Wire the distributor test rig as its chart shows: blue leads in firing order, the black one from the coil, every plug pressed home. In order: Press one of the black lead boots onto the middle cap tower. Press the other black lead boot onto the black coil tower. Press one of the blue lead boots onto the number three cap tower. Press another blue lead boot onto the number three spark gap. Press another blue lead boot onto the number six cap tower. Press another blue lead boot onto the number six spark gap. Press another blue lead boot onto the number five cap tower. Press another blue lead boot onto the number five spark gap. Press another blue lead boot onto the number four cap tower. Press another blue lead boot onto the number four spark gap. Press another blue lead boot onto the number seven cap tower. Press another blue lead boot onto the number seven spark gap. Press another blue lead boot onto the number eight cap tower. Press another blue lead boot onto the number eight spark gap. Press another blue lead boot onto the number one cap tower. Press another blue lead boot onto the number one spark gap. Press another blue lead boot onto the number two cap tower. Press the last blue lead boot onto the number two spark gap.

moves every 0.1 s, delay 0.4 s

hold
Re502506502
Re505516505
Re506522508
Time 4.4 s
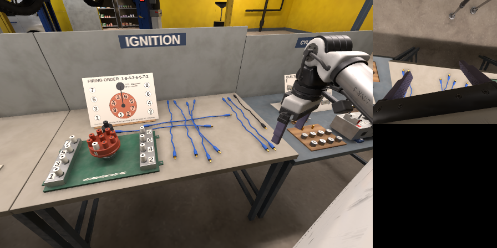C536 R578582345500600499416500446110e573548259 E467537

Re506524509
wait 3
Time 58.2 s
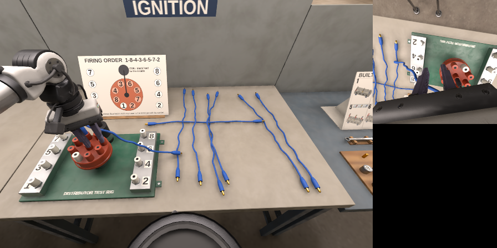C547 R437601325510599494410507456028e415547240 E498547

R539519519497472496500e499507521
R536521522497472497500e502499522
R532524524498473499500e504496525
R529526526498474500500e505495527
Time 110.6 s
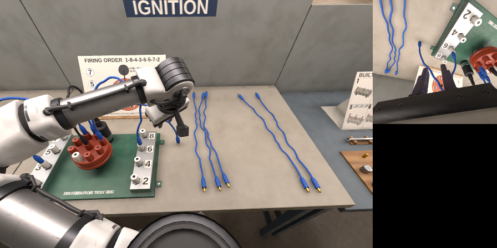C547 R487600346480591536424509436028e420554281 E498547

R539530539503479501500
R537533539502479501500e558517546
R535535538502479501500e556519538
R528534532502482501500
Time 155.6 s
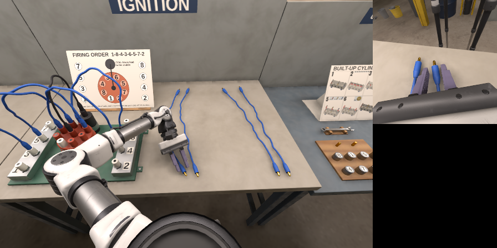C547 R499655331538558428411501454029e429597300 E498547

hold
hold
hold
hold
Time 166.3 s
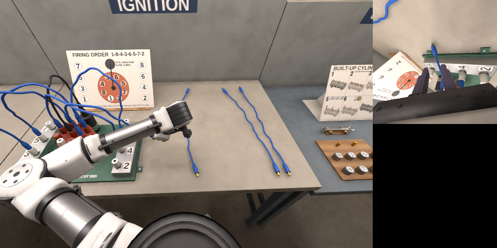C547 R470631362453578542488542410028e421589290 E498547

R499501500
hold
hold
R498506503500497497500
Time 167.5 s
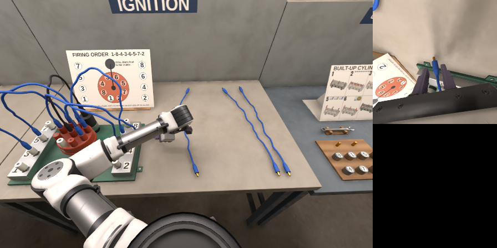C547 R468647371452581534511544411028e426599294 E498547

R495502500
R498500500
R499500500
R499500500500500500472
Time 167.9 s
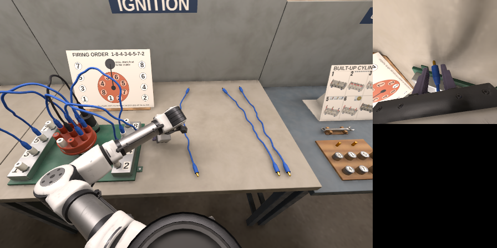C547 R464653373454583532518544412028e426603292 E498547

hold
hold
hold
hold
hold
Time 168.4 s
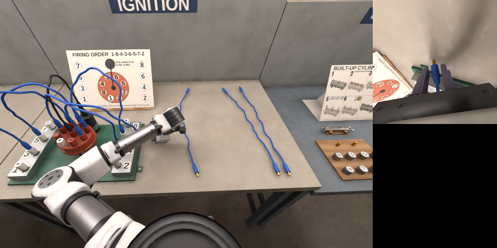C547 R463653373454583532517544412028e425603291 E498547

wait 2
R500491500e499493502
R500480500e498489502
R499468499499501500500e497485502
R498460498499504500500e495479500
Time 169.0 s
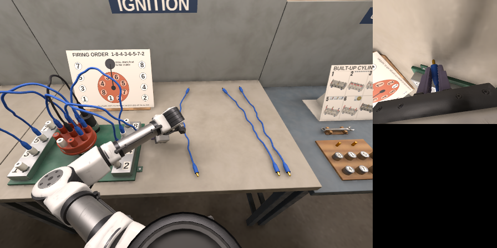C547 R463653373454583532517544412015e425603291 E498547

R494451496497510501500e489470493
R490444494496516502500e486467485
R487440492495519503500e486465481
R486440492495521503500e485454476
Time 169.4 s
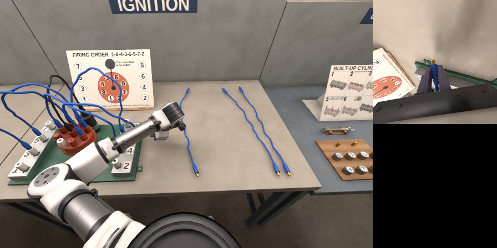C547 R463646373454583532517544412015e424599292 E498547

R486441492495522504500
R486441491495522504500e490457471
R485444490496521504500e492465470
R482447489497521504500e493474468
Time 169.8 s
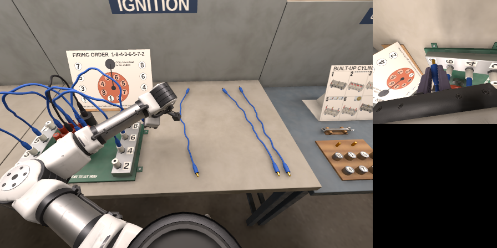C547 R459623371459583537497540408015e419586287 E498547

R479452487498520504500e494485468
R477456485499519504500e493492465
R474461481500519504500
R471465479501518504500
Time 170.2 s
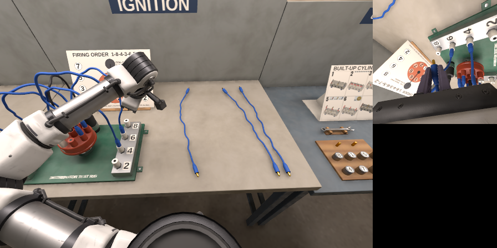C547 R453598367467584544466533412015e414568275 E498547

R467469477502517504500
R465473475503516503500
R463476473503516502500e498517461
R462479471503516501500e500517464
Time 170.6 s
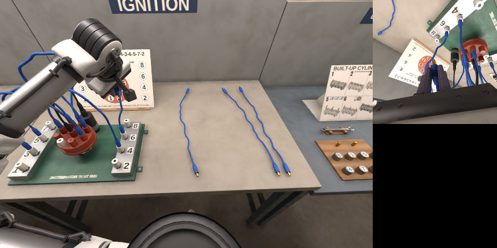C547 R444579361476582551441529425015e412564260 E498547

R460482469504515500500e502519468
R458484468504514500500
R455487466505513500500
R455488465505513499500
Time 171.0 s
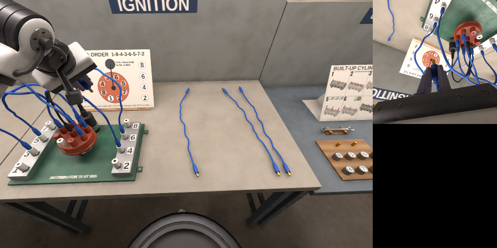C547 R429567350486579559423529443015e410570245 E498547

R459493467504511498500e504513484
R466495473503509498500e503506488
R475497480502507499500
R481499486502504499500
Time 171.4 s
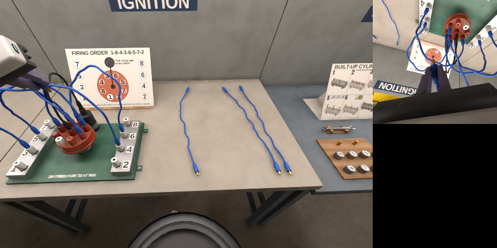C547 R411558337499575566413532462015e411576233 E498547

R490499493501502500500
hold
R500500500
hold
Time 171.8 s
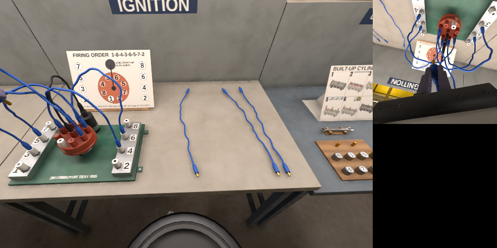C547 R396557325511571569410537477015e412583228 E498547

hold
hold
B501502500
B505508500
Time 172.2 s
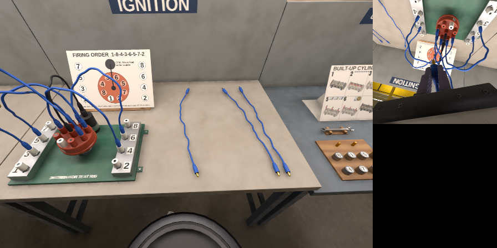C547 R394557323512571570409537479015e412583228 E498547

B511515500
B518523500
B523530500
B526535500
B528538500
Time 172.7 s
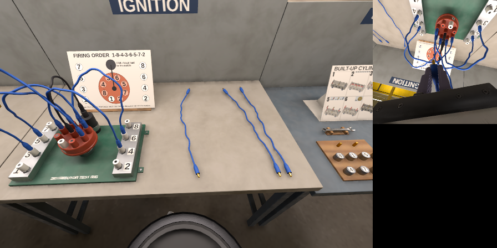C547 R394557323512570570409537479015e412583228 E498547

B529540500
B529539500
R500500500 B528537500
B525533500
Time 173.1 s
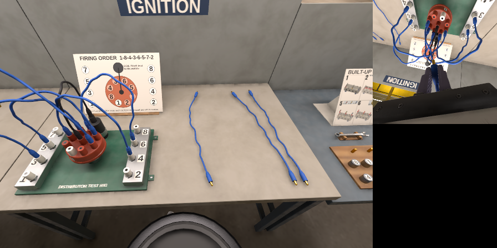C547 R394557323512571570409537479015e414583226 E498547

B520527500
B515520500
B510513500
hold
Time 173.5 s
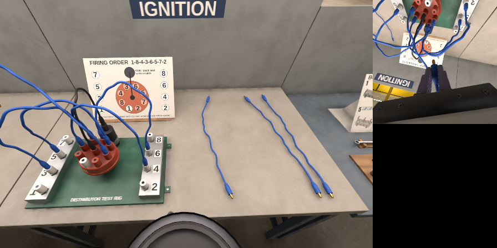C547 R394557323512571570410537479015e414583226 E498547

hold
hold
hold
hold
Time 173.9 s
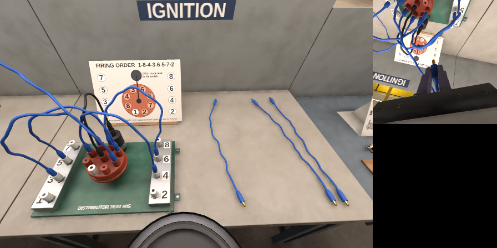C547 R394557323512571570410537479015e413583227 E498547

hold
hold
R499500500
R493504501500502501500
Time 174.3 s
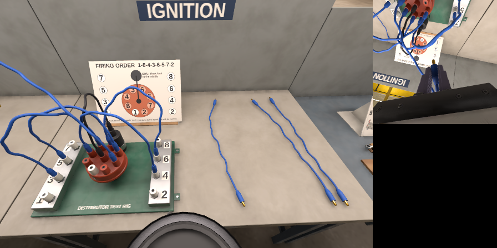C547 R394557323512571570409537479015e412583228 E498547

R485509502501504503500
R477516503501506504500
R471522504501508505500
R466529506502511506500
R464535509504513506500e499513513
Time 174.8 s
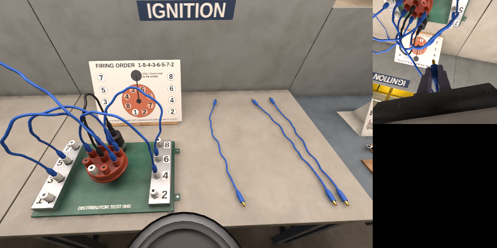C547 R392558323513571570409536481015e412584228 E498547

R467540512505515505500e499513516
R473544514505517504500e499513520
R482546517504519503500e499511525
R490547519503520503500e499509529
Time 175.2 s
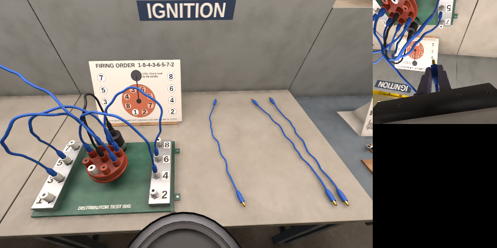C547 R379568326517570570404529494015e411588232 E498547

R497545520502522505500e499504531
R502543520501524507500e500499531
R508541520501525508500
R512539521501525510500
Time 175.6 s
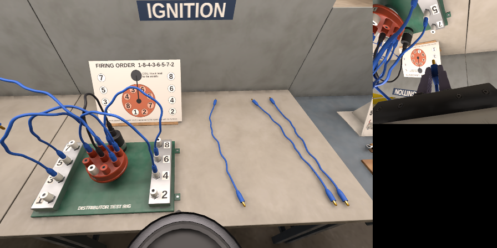C547 R369587332532566568405524521015e411593241 E498547

R516540522501526511500
R519539523501525511500
R522535523502520509500
R522531522502514507500
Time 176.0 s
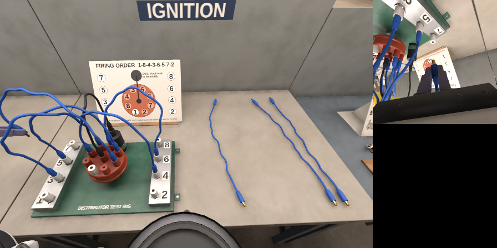C547 R371605340547569555417514553015e411593254 E498547

R520525518501507504500
R515519513e503512501
R509513507e501507497
R505509503e500505499
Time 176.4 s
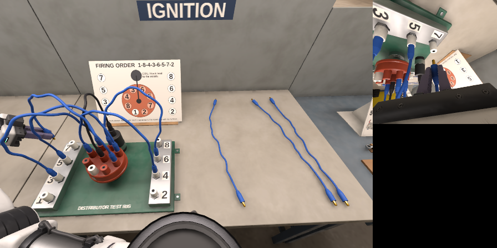C547 R379621350552575541437502578015e413596266 E498547

R502505501
hold
hold
hold
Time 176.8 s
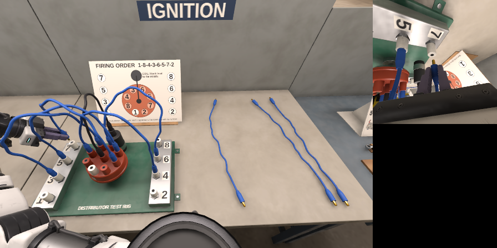C547 R385628355552576539440500580015e415601267 E498547

hold
R500501500
R500502500
R501504500
R500505500
R500506500
R500506500
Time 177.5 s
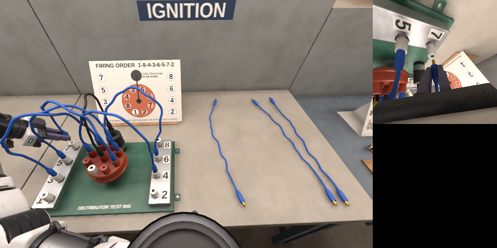C547 R385629355552576539440500580015e415602267 E498547

R500506500
R500506500
R500506500
R501507501
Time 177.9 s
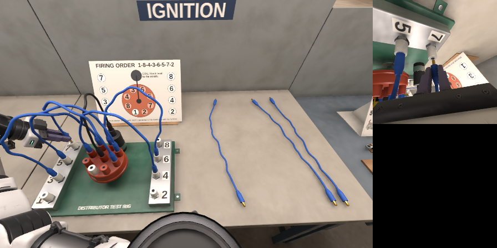C547 R385631355552576539440500580015e415603267 E498547

R501508501
R501509501500500500500
R501509501
R501510501
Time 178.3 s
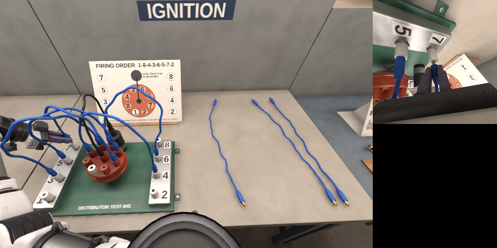C547 R385633355552576539440500580015e416604267 E498547

R501512501
R501514501
R501513501
hold
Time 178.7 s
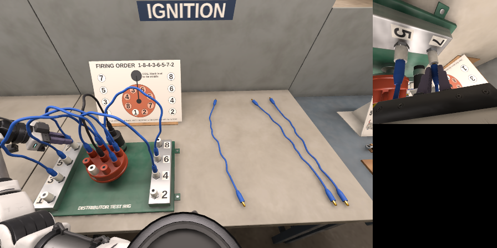C547 R385635355552575540440499580015e416605267 E498547

hold
R500506501
R500501500499500500513
R500500500
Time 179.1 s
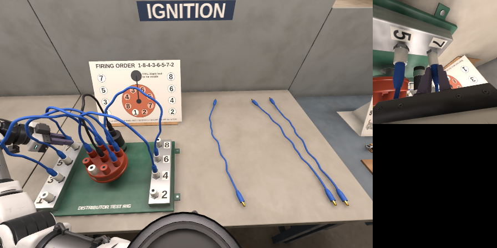C547 R385636355552575540440499580015e416606267 E498547

hold
hold
hold
hold
R499499499
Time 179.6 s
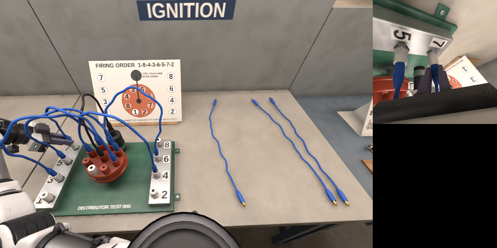C547 R385636354553575540440500580015e416606266 E498547

R493494495
R487488490
R481479487
R478470487499498501500
R480455495497495503500e493465504
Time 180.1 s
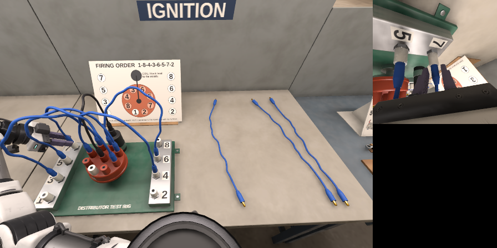C547 R385636354552575540440500580028e416606267 E498547

R485444505496492505500e493459506
R489438512495491506500
R492438515494491506500
R500438517494490506500
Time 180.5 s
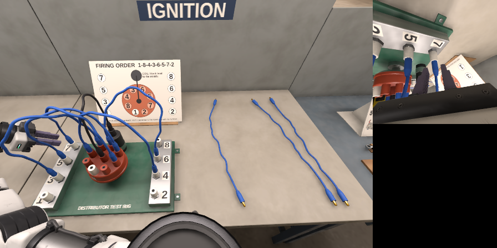C547 R378627350552576540439500579028e414599267 E498547

R510441518494490506500
R525449518495490506500e501477500
R539457518495491505500
R549467516496492504500e498490488
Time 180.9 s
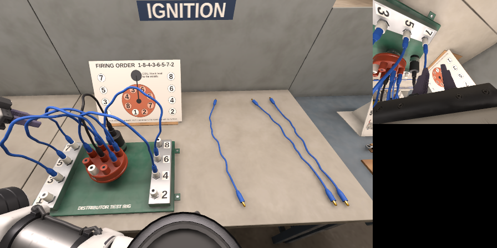C547 R373603353541582540430500571028e413580272 E498547

R556475515497493504500e497489489
R560483513497494503500e499495491
R563487512497495503500e500496499
R563492512497496503500e501490500
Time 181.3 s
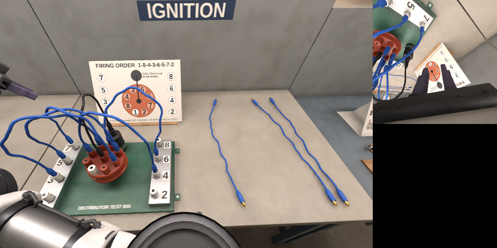C547 R382580361528588538421499561028e414570274 E498547

R564494511498497502500e502485499
R564497509498497501500e504487505
R564498509498497502500e505491510
R565500510498497502500e507490517
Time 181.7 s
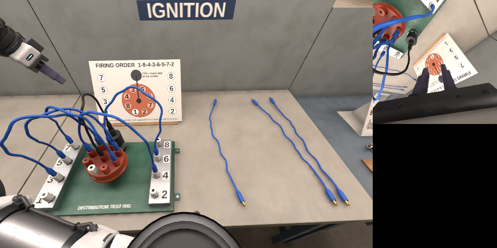C547 R407572366519591536415497553028e413567271 E498547

R565502508497496502500e509488520
R565504506496496502500e512486524
R564506506496496503500e515485528
R564509504495496503500e518485531
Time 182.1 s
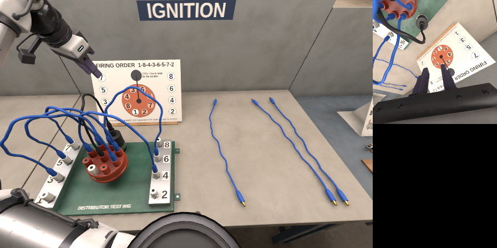C547 R434570370514593534413495549028e415561273 E498547

R564511502494496503500e521485533
R563513500492495503500e525485535
R563515499491495503500e529485537
R562518498491494504500e533488539
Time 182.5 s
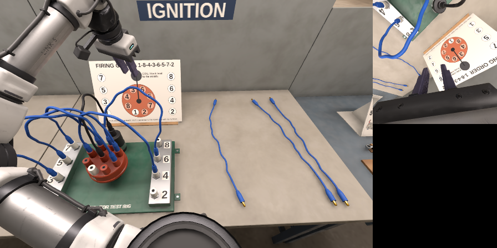C547 R461572373508595530410494544028e420555283 E498547

R561520496490494504500e536491539
R560523494489494503500e539496539
R559525492487494503500e542499538
R559527490486494503500e544504537
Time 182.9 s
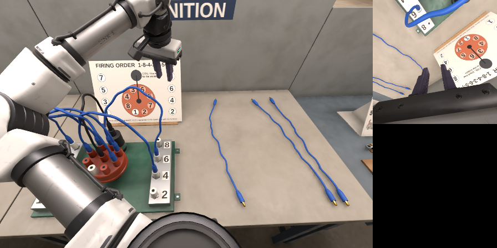C547 R488577373502598519408494538028e430549297 E498547

R558529489486493503500e546510536
R556532487485493502500e546515533
R555533486484493502500e547519530
R554535484483493502500e547524527
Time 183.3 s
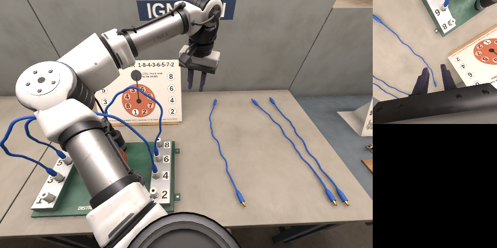C547 R513587370495600503405494530028e447546314 E498547

R553536483482493502500e548517521
R552537483482493501500e548517517
R552536483483493500500e547525515
R552538482483494500500
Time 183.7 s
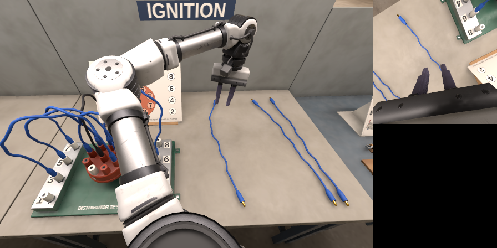C547 R537600365491598480402496521028e467552327 E498547

R551538483483494500500
R550539483483493499500
R548539482484493499500e545539500
R542536484486495499500e543534496
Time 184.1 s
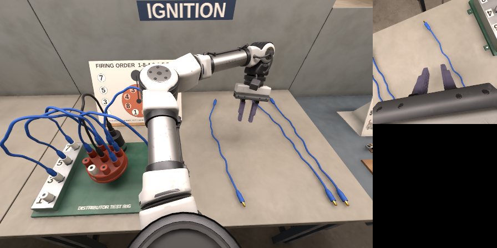C547 R559615357492589454401497512028e488561336 E498547

R534532487489496499500e537529494
R524527489493497499500
R516522491495498499500
R509515494
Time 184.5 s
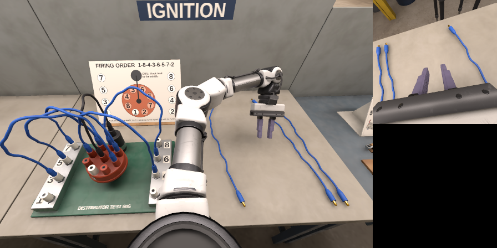C547 R580631349497574433400499503028e508578338 E498547

R505510497499499499500
R502504499
hold
R499500500
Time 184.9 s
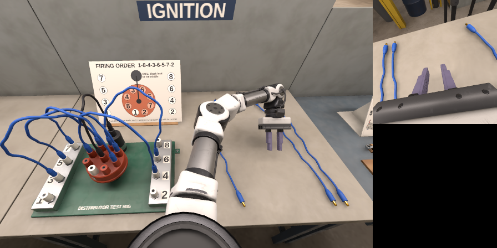C547 R591643345501565424400500499028e520589335 E498547

hold
hold
B497496500
B492489500
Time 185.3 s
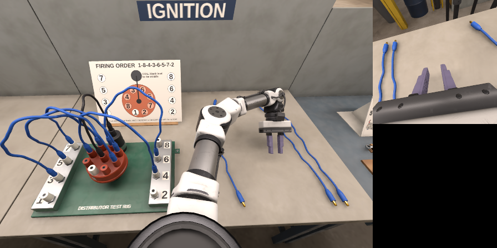C547 R593646344502564423400501498028e521591334 E498547

B486481500
B482474500
B478468500
B475463500
